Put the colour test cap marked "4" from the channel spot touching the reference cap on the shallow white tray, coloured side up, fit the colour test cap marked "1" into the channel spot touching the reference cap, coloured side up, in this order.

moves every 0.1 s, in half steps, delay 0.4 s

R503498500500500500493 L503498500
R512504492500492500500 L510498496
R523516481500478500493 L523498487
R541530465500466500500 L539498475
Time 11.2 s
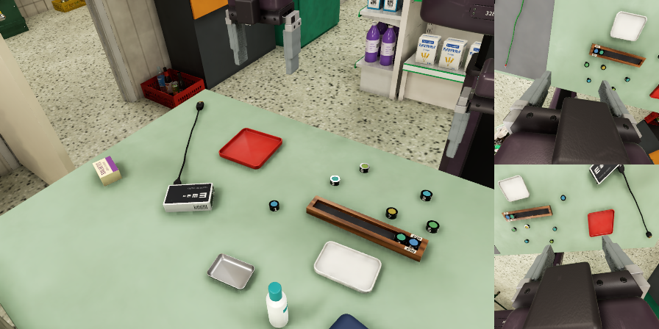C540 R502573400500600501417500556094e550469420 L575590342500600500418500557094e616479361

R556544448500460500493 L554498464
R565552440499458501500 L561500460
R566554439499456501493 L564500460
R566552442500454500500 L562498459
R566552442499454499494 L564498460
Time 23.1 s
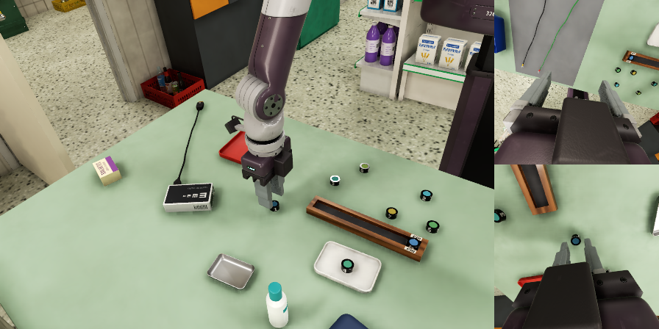C540 R499635379500600500440500420031e530518398 L604590322500600500418500557094e631474348

hold
R506504500
R507512499500502500500
R506516500
R503514500
R501508501
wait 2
R503498500500500500483
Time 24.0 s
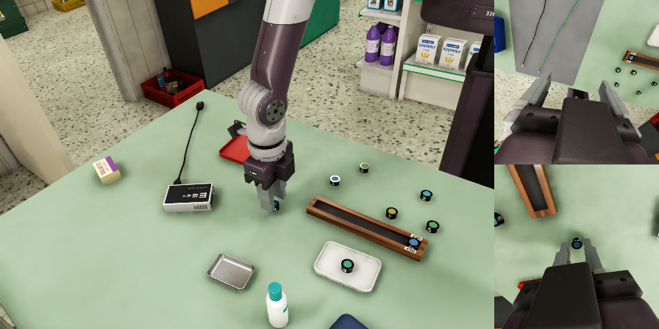C540 R499637379500600500439500421031e530520398 L604590322500600500418500557094e631474348

hold
hold
hold
hold
hold
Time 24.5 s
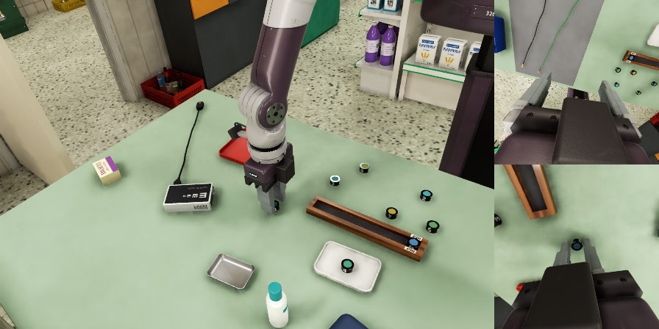C540 R499638379500600500439500421020e530522398 L604590322500600500418500557094e631474348

R503486500
R504472499
R514454495
R527444488
R553454472
R579474459
R590490453
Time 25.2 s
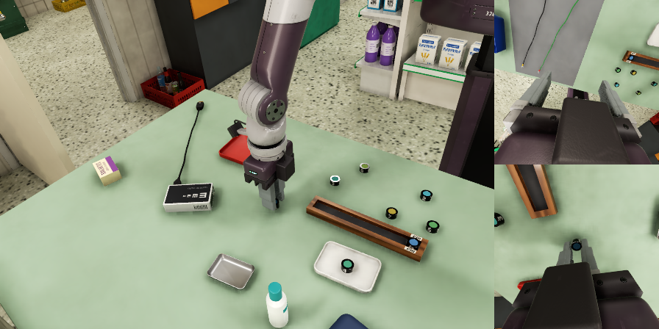C540 R499636379500600500439500421020e530519398 L604590322500600500418500557094e631474348

R594496451
R594498451
R595498453
R594498451
R594500451
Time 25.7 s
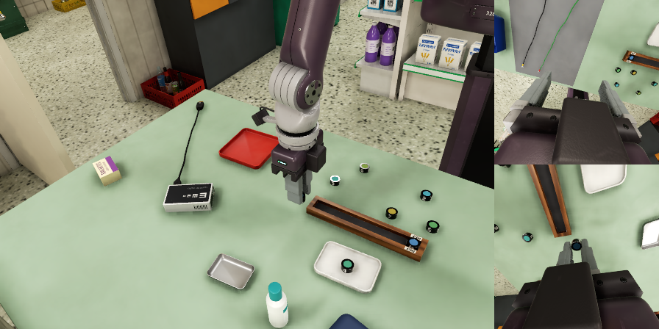C540 R514627371499600501439500421020e539509392 L604590322500600500418500557094e631474348

R594502451
R591504454497500500500
R569514466
R543522479
R519522491
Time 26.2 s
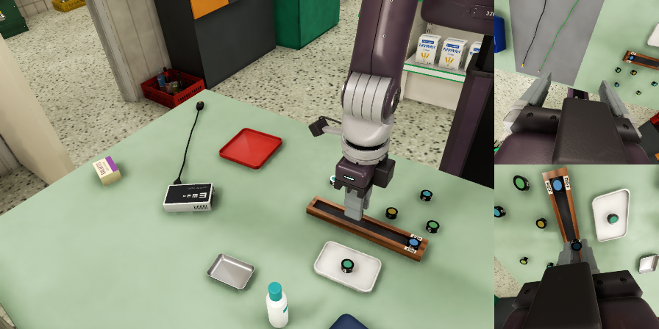C540 R538627358499600501439500421020e554506381 L604590322500600500418500557094e631474348

R506516497
R501510501
R501504501
hold
hold
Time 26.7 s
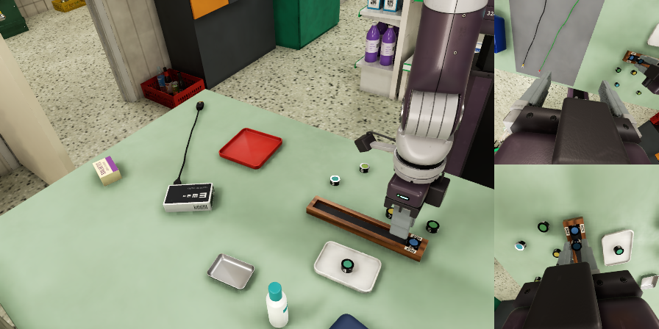C540 R553631350499600500439500421020e564510374 L604590322500600500418500557094e631474348

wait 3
R500500503
hold
R500498503
hold
hold
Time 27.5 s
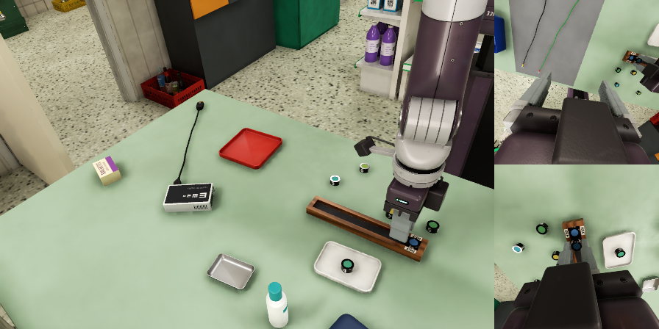C540 R553633350500600499439499421020e564511374 L604590322500600500418500557094e631474348

hold
R503500500
R501504499
R501506499
R501508501
R501508501
R503508500
R503506500
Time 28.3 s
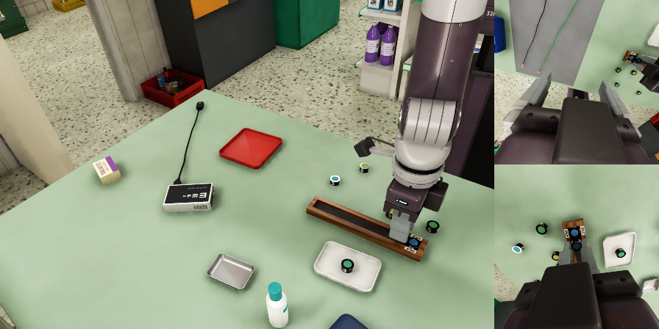C540 R553633350500600500439499421020e564512374 L604590322500600500418500557094e631474348

R503504500
R503504500
hold
R501498501
hold
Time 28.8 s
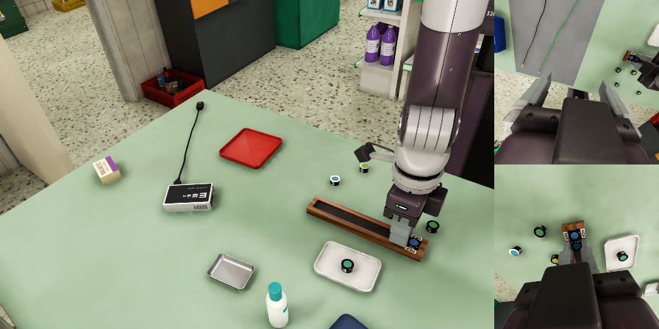C540 R553636350500600500439499421020e564514373 L604590322500600500418500557094e631474348

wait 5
R503498500
R504498499
hold
hold
hold
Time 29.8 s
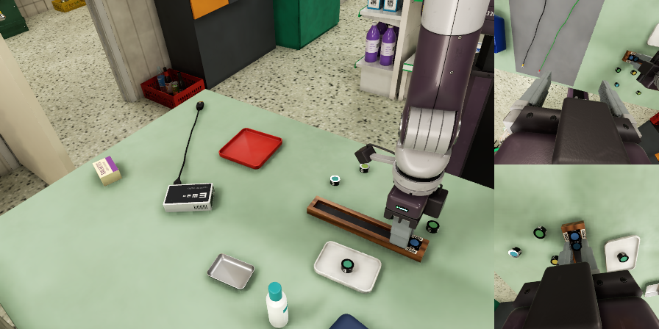C540 R553636350500600499439499421020e564514373 L604590322500600500418500557094e631474348

R501498501500500500515
hold
hold
hold
R499492501
R500482503
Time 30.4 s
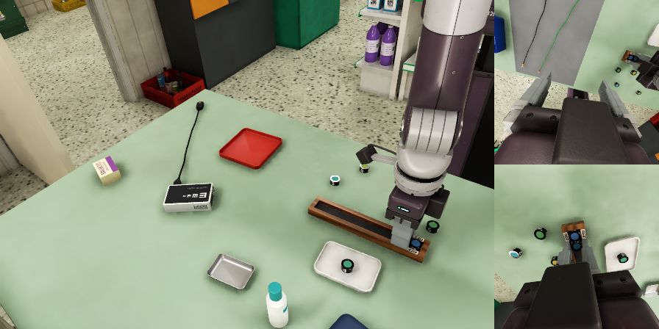C540 R554636349500600500439499421035e564514373 L604590322500600500418500557094e631474348

R501462501
R501440501
R500420500
R500410500
R501418501
R501440501
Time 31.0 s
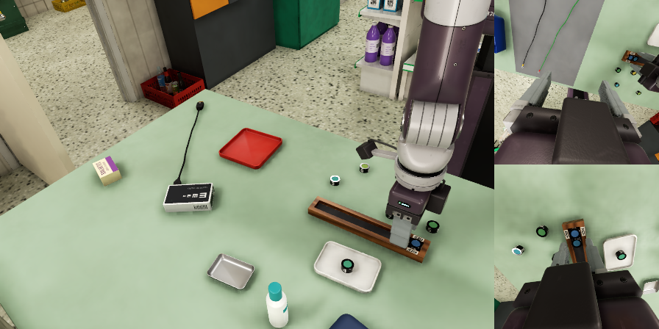C540 R553632349500600499439499421035e565511374 L604590322500600500418500557094e631474348

R501466501
hold
hold
hold
hold
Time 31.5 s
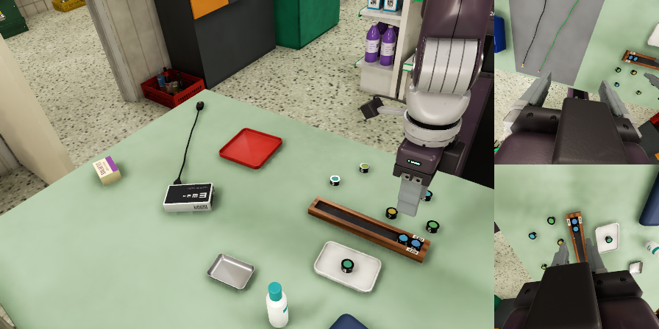C540 R553613349499600499439499421035e567494379 L604590322500600500418500557094e631474348

hold
hold
hold
hold
hold
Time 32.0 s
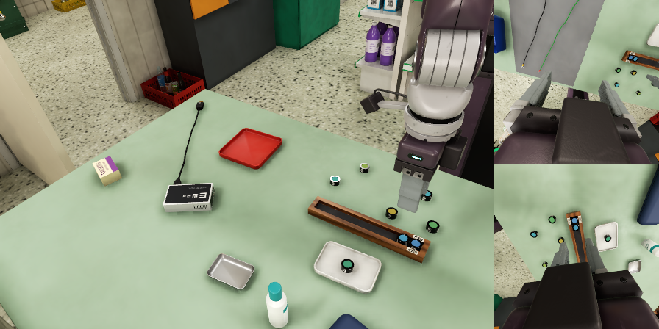C540 R553611349499600500439499421035e567493380 L604590322500600500418500557094e631474348

hold
hold
hold
hold
hold
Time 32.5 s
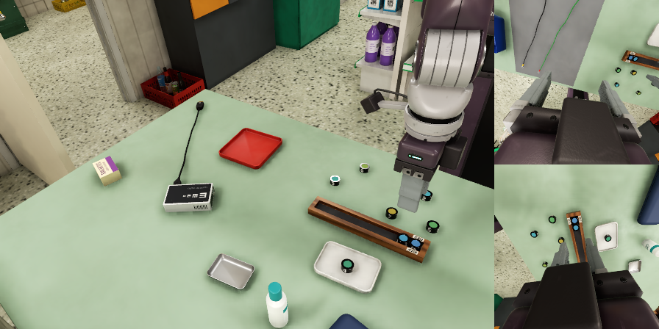C540 R553611349499600500439499421035e567493380 L604590322500600500418500557094e631474348

done
